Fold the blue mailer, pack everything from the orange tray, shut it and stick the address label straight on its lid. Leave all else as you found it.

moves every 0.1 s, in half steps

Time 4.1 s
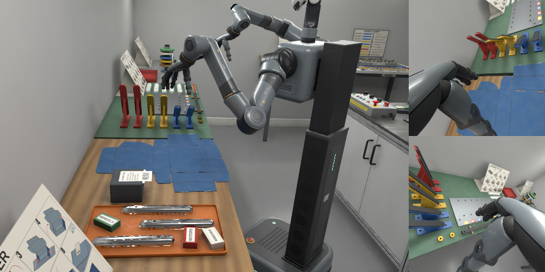C522 R529576722501600500431501572096t517487622i529606623m506607625r482607621e618538757 L476592614500600500570500429096t517513622i529394623m506393625r482393621e547608564

L503498501 B500500419
B500500421
B500500424
B500500428
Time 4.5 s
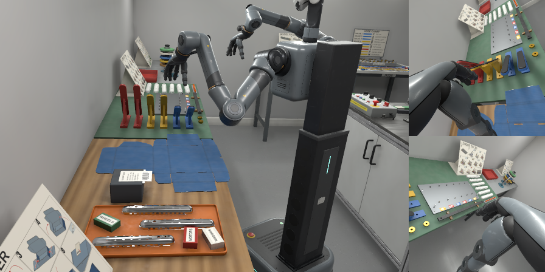C522 R551576742501600499450501586096t517487622i529606623m506607625r482607621e645538756 L475592650500600500552500414096t517513622i529394623m506393625r482393621e531608585

B501500433
L500500497 B501500439
B500500446
B500500453
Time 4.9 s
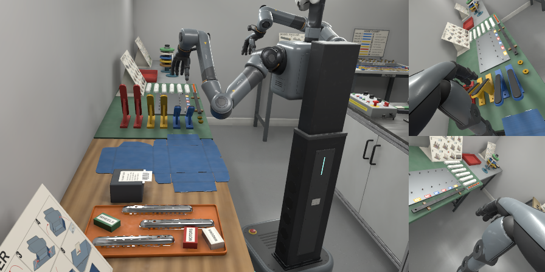C522 R571576755501600499466501594096t517487622i529606623m506607625r482607621e666538750 L479592679500600500535500406096t517513622i529394623m506393625r482393621e523608604

B500500460
B500500467
R498500499 L498500499 B500500475
B500500483
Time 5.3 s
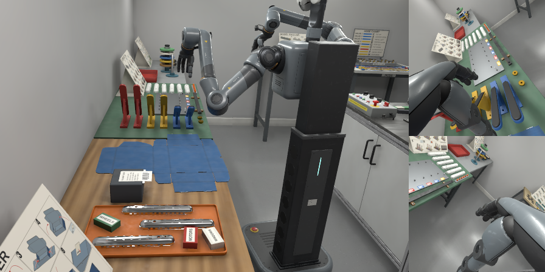C522 R583576760500600499476501597096t517487622i529606623m506607625r482607621e677538746 L484592693500600500525500403096t517513622i529394623m506393625r482393621e519608615

R496500499 L498500496 B500500492
B498500499
B491500503
B481500506
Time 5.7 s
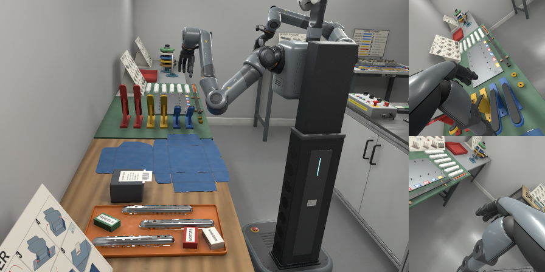C522 R585576760501600499478501597096t517487622i529606623m506607625r482607621e679538744 L484592694500600500524500403096t517513622i529394623m506393625r482393621e519608615

R503496492 B471500508
B462500510
B454499512
B448499514
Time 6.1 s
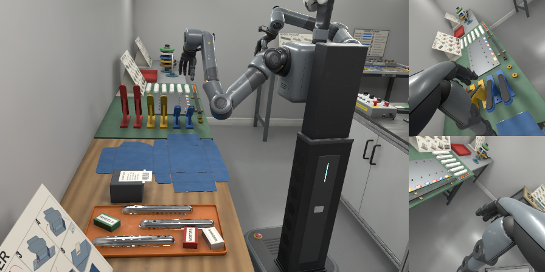C522 R585576743501600499475501597096t517487622i529606623m506607625r482607621e680537730 L487592675500600500526500404096t517513622i529394623m506393625r482393621e524608597

B442499515
B437499515
B433499516
B431499517
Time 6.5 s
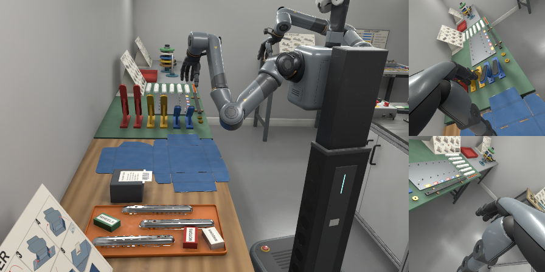C522 R587576715501600499470501596096t517487622i529606623m506607625r482607621e682537707 L492592642500600500531500405096t517513622i529394623m506393625r482393621e533608566

B430499517
B431499517
B433499516
B437499516
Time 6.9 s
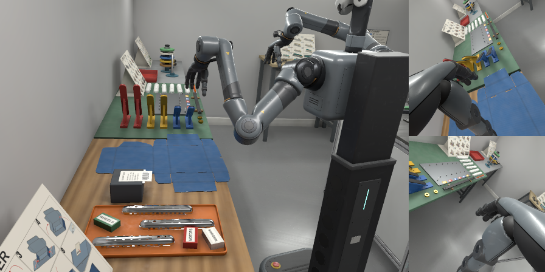C522 R591575683501600500466501594096t517487622i529606623m506607625r482607621e686537680 L499592606500600501536501407096t517513622i529394623m506393625r482393621e544608532

B441499515
B447499513
B454499510
B463500508
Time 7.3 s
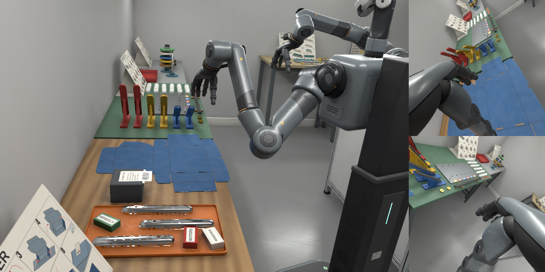C522 R594575661501600500462500592096t517487622i529606623m506607625r482607621e690537660 L506592580500600501539501408096t517513622i529394623m506393625r482393621e555608506

B471500505
B480500504
B490500504
B499500504
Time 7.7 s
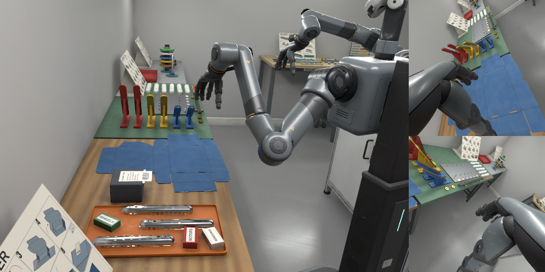C522 R597575649500600500460500592096t517487622i529606623m506607625r482607621e692537652 L510592567500600501541501409096t517513622i529394623m506393625r482393621e559608497

B504500511
B507500522
B511500534
L499500496 B514500544
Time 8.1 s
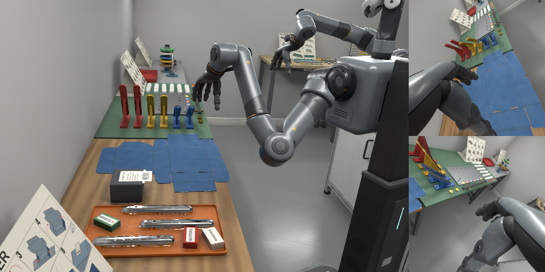C522 R590576649500600499455501590096t517487622i529606623m506607625r482607621e685537656 L508592562500600500546500411096t517513622i529394623m506393625r482393621e560608494

R496500498 B517501552
L499502498 B519501560
R497500500 B522501566
R499500498 B524502572
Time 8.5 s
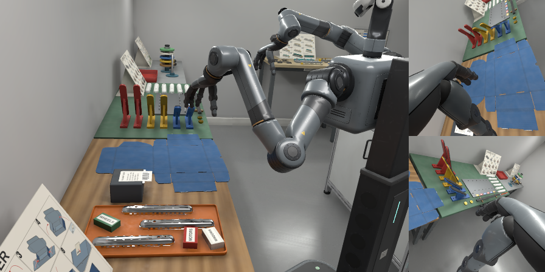C522 R571576644501600500443501582096t517487622i529606623m506607625r482607621e660537666 L503592545500600500558500419096t517513622i529394623m506393625r482393621e566608484

L499500498 B525502577
B526502580
B526502580
B527502581
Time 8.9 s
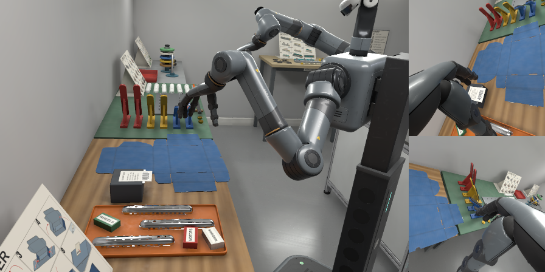C522 R545576630501600500426501567096t517487622i529606623m506607625r482607621e625537672 L501592518500600500575500434096t517513622i529394623m506393625r482393621e576608473

B526502579
B525502576
B524502572
B522502566
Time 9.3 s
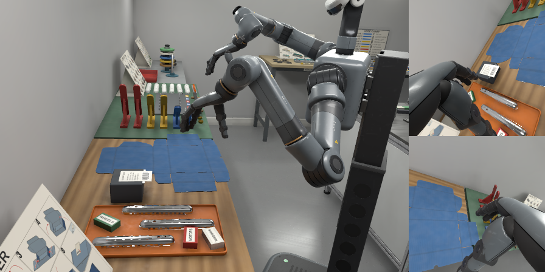C522 R519576608501600500411501545096t517487622i529606623m506607625r482607621e590537670 L505592488500600500590500456096t517513622i529394623m506393625r482393621e588608466

B519501558
L502498502 B516501549
B514501541
R502498502 L502498502 B511501532
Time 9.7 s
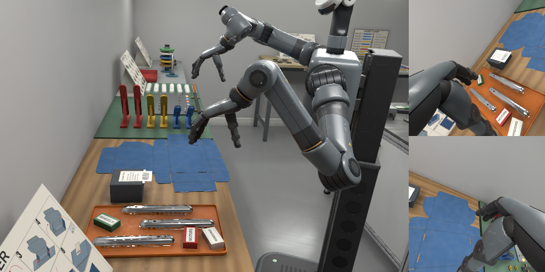C522 R507576591501600500405501531096t517487622i529606623m506607625r482607621e568537664 L512592471500600500596500471096t517513622i529394623m506393625r482393621e598608462

B507501521
R502500502 L500500502 B504501510
R503498505 L501498504
hold
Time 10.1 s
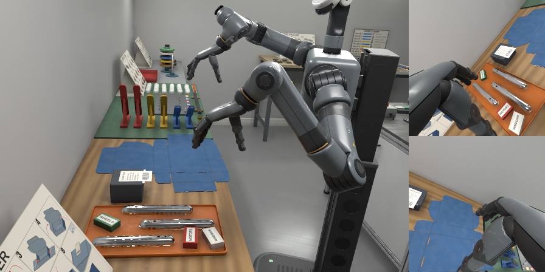C522 R504576587501600500404501527096t517487622i529606623m506607625r482607621e562537662 L514592467500600500597500475096t517513622i529394623m506393625r482393621e600608461

R502500502
hold
L498500498
hold
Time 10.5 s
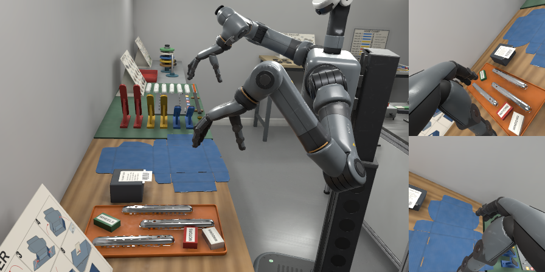C522 R504576587501600500404501527096t517487622i529606623m506607625r482607621e562537663 L514592468500600500597500474096t517513622i529394623m506393625r482393621e599608461

hold
B500500500
E491504
E472512
E453519
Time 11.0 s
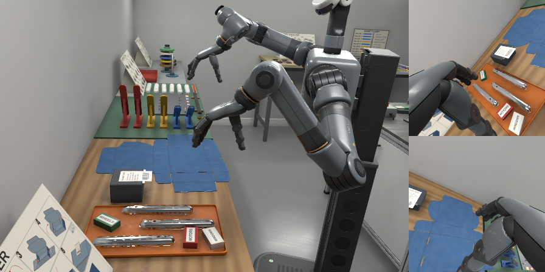C522 R504576587501600500404501527096t517487622i529606623m506607625r482607621e562537663 L514592468500600500597500474096t517513622i529394623m506393625r482393621e599608461

E449521
E463515
hold
hold
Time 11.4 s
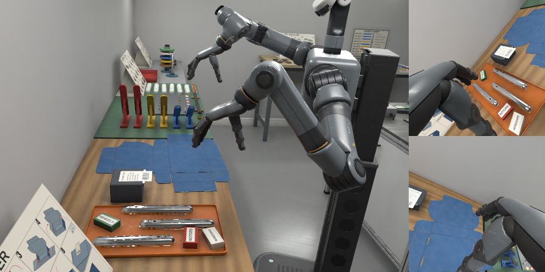C522 R504576587501600500404501527096t517487622i529606623m506607625r482607621e562537663 L514592468500600500597500474096t517513622i529394623m506393625r482393621e599608461

hold
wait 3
Rt501500500i500501500
Rt514509503i501509496m500504499r500501500
Rt543537499i502518490m500517496r499510497
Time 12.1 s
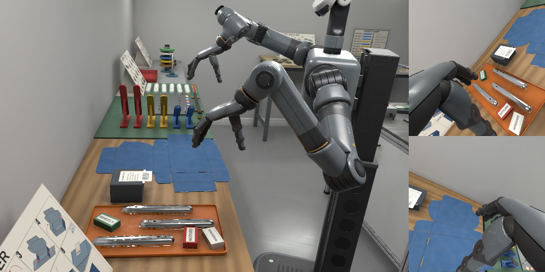C522 R504576587501600500404501527096t521489623i529607623m506608624r482607621e562537663 L514592468500600500597500474096t517513622i529394623m506393625r482393621e599608461

Rt555569482i504531478m500536485r498524488
Rt537584464i503529477m500538480r497532479
Rm500529478r497526479
Rt497530482m500514486r498517484
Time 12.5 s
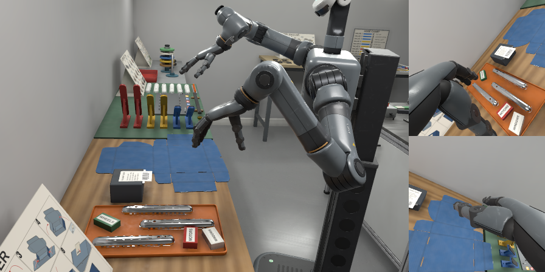C522 R504576587501600500404501527055t577573594i533639601m506651604r479640602e562537663 L513592468500600500597500474096t517513622i529394623m506393625r482393621e599608461

Rt497509494i501507491m500506493r499508491
Rt497507496
Rt497506497 Lt501500500i500499500
Lt514491503i501491496m500496500r500499500
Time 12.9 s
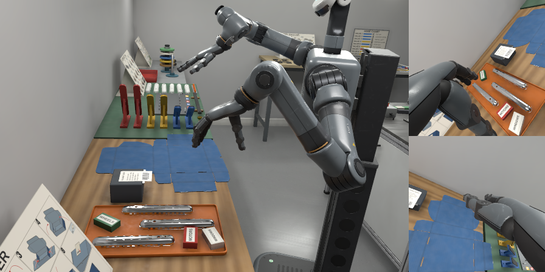C522 R504576587501600500404501527049t573584587i533643596m506657597r478647593e562537663 L513592468500600500597500474096t517513622i529394623m506393625r482393621e599608461

Lt543463499i502478488m500482496r499491497
Lt555431482i503470480m500469489r498477489
Lt537416464i504469473m500462478r497469481
Lm500470478r497475481
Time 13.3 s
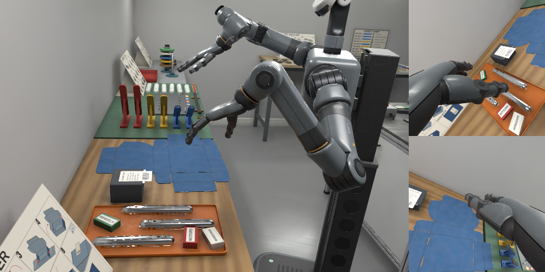C522 R504576587501600500404501527046t571587586i533644596m506657597r478648593e562537663 L513592468500600500597500475070t577448607i533364604m506361613r480370610e599608461

Lt497470482i501491489m500483484r498483483
Lt497491494
Lt496493496i500499499
Lr500498498
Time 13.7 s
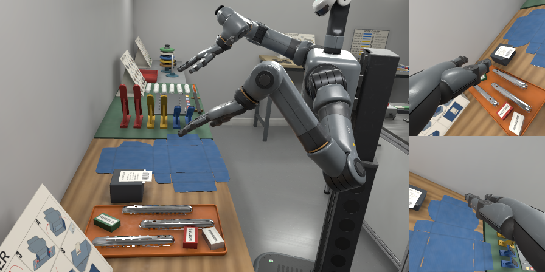C522 R504576587501600500404501527046t571587586i533644596m506657597r478648593e562537663 L513592468500600500597501474051t574417588i534354593m506346600r478353594e599608461

R502502498498500498500
R505504492492500497500
R509510485485500493500
R515514479477502490500e503512510
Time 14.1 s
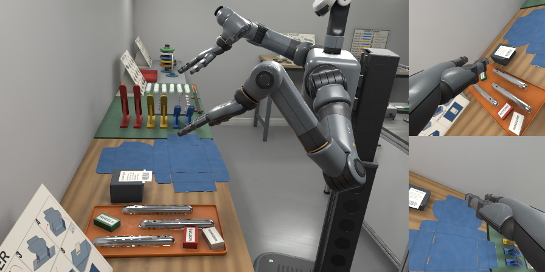C522 R505576586503600496404504527046t571587586i533644596m506657597r478648593e562539663 L513592468500600500597500474047t571413586i534354593m506346600r478352593e599608461

R520514469469502486500e503514510
R525514462461504483500e503524514
R531510456454506477500e505530520
R535502450446510472500e505532518
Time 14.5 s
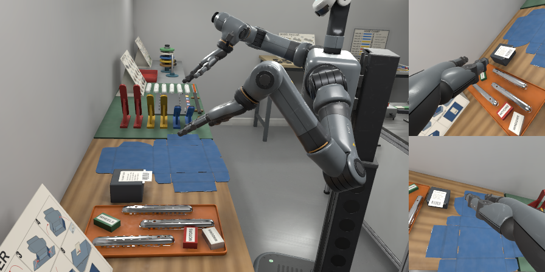C522 R510579578513595471406521526046t571587586i533644596m506657597r478648593e563544666 L514592468500600500597500474047t571413586i534354593m506346600r478352593e599608461

R537492447440514466500e507540522
R537478447433518460500e509542521
R531462450427522455500e514546525
R523444456422528449500e516554525
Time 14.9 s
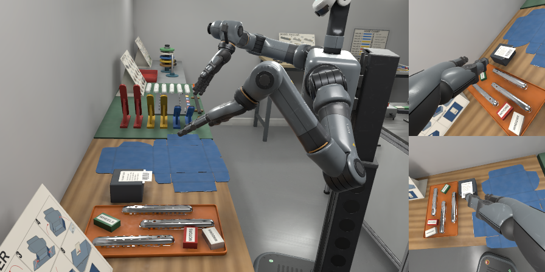C522 R519574563530560426422560516046t571587586i533644596m506657597r478648593e565552671 L513592468500600500597500474047t571413586i534354593m506346600r478352593e599608461

R510428469420534441500e520556527
R493416486415538432500e524558526
R471408510413542426500e528558526
R448408538412546418500e532560526
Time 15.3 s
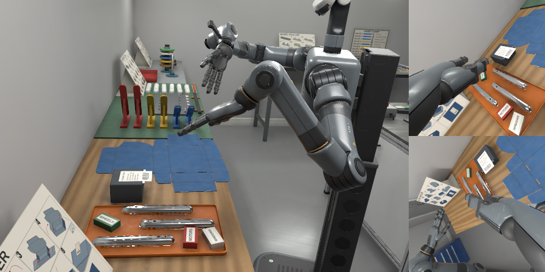C522 R517554559517492402460591486046t571587586i533644596m506657597r478648593e569564676 L513592468500600500597501474047t571413586i534354593m506346600r478352593e600607461

R424418565410548410500e538560527
R404436595409548404500e542560525
R388464624409550400500e548560525
R380502647409550396500e552560523
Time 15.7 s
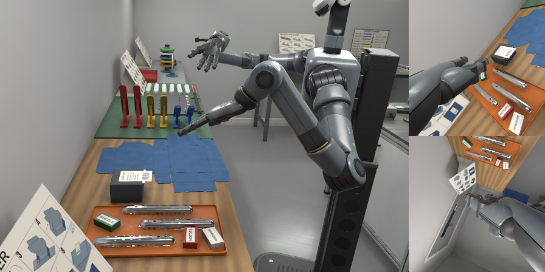C522 R495539579457442431507574433046t571587586i533644596m506657597r478648593e578575682 L513592468500600500597501474047t571413586i534354593m506346600r478352593e599608461

R379544665406550392500e554556520
R390588676406548390500
R410630677408548388500
R437664671410548388500
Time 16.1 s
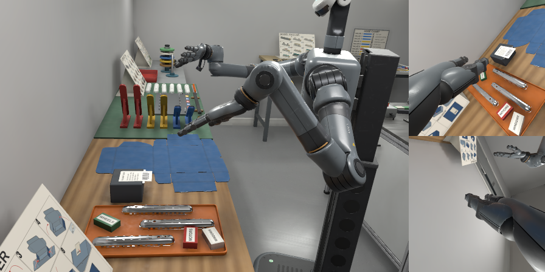C522 R470557617404475490509504400046t571587586i533644596m506657597r478648593e590586686 L513592468500600500597500474047t571413586i534354593m506346600r478352593e599608461

R471692658410548390500
R503712638412548392500e565540508
R532716610417550395500
R537694572429546403500
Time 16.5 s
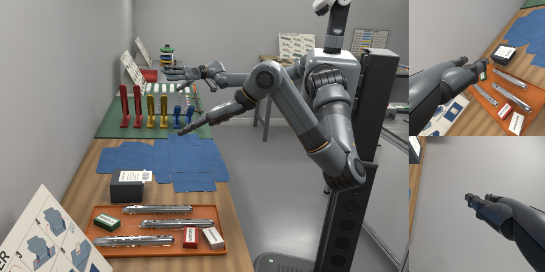C522 R470603648418556514456455422046t571587586i533644596m506657597r478648593e603594688 L514592468499600500597501474047t571413586i534354593m506346600r478352593e599608461

R516642531446542417500e487528481
R496592494465532432500e454530465
R492566470474524440500e441524460
R497550458478518445500e441514460
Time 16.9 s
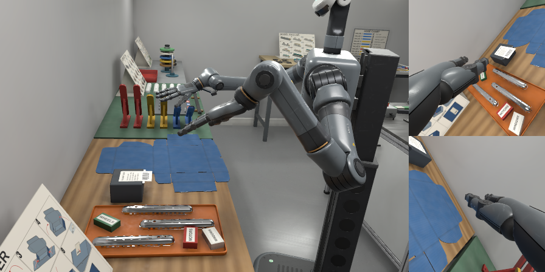C522 R473629649462592506418470452046t571587586i533644596m506657597r478648593e596599682 L513592468500600500597500474047t571413586i534354593m506346600r478352593e599608461

R507542453482514449500e443510460
R515534455487510453500e449506461
R520530463493508456500e458504467
R522524476501506462500e464500472
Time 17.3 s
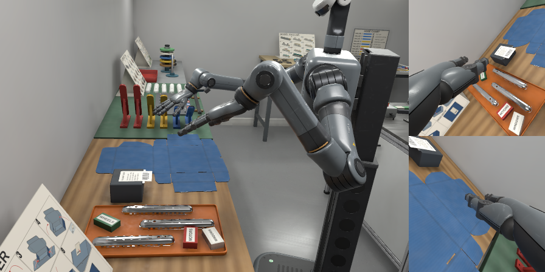C522 R476636640494600498408493461046t571587586i533644596m506657597r478648593e585601674 L514592468499600500597501474047t571413586i534354593m506346600r478352593e599608461

R524522492510504467500e472498478
R522516504512502473500e481498483
R521512513513502479500e485498489
R519510513511502483500e489498493
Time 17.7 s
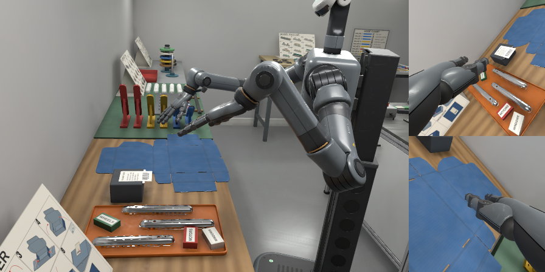C522 R483641639518598505409519464046t571587586i533644596m506657597r478648593e581601670 L514592468500600500597500474047t571413586i534354593m506346600r478352593e599608461

R515508509509500487500e491498493
R509504507507500491500e494498494
R504500504504500496500
hold
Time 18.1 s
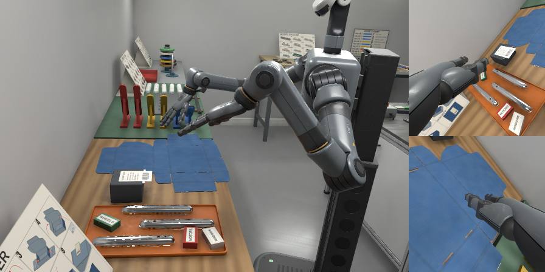C522 R485642641525596510410527466046t571587586i533644596m506657597r478648593e579600669 L513592468500600500597500474047t571413586i534354593m506346600r478352593e599608461

hold
hold
R497520520 L484526533498512498500e515482487
R495540538 L470554566496526494500e513478483
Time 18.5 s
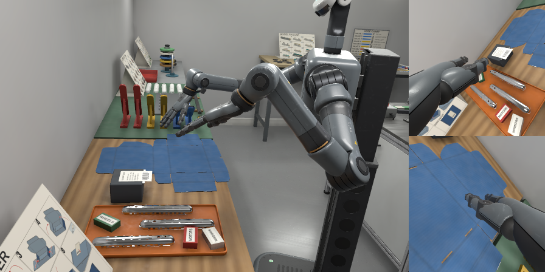C522 R485645644525596510410527466046t571587586i533644596m506657597r478648593e580601669 L511596472501600499595499469047t571413586i534354593m506346600r478352593e601606460

R493548549 L465566581493530492500
R493548549 L462566583494530494500
R493548545 L461566581494532494500
R495550540 L463566581496532494500
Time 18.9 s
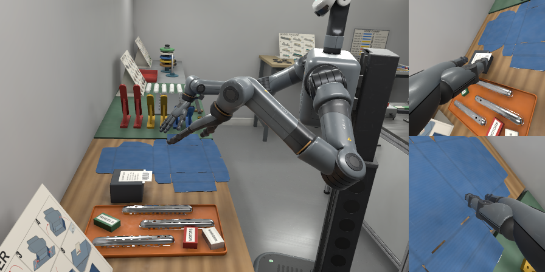C522 R484655654526596510410527465046t571587586i533644596m506657597r478648593e581602669 L503610489506600493585491448047t571413586i534354593m506346600r478352593e597604458

R496554532 L463566581496530494500
R496558524 L463566581496530494500
R497560516 L463566581496532494500
R499560508 L464566583496532494500
